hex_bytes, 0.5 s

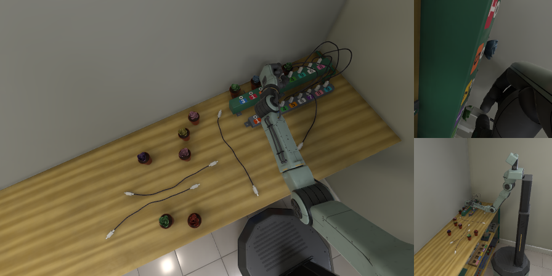R 255 745 587, 79 33 51, -55 2 83, 0, tips 23 43 128, 25 67 132, 8 54 75, -14 52 68. Base. Camera 840, -10 92 37, 99 11 0

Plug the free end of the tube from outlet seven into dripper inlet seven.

87680482F800800800FF17FD7F280E8028007F3800800800800800800800800800
